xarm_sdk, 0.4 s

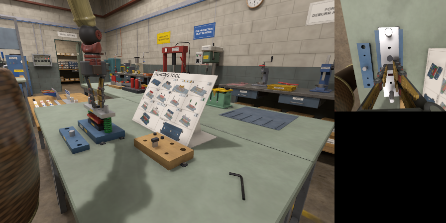R 496 137 1011, 1 0 -100, 96 -27 1, 16. Base. Camera 58 -518 1178, 81 53 -26, 55 -83 2
arm.set_servo_cartesian([495.6, 137.1, 1011.0, 179.5, 0.0, 74.2])
arm.set_gripper_position(104)
base.move(0.0, 0.0, 0.0)

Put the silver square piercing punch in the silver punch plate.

arm.set_servo_cartesian([495.4, 137.5, 1010.5, 179.5, -0.1, 74.2])
arm.set_gripper_position(170)
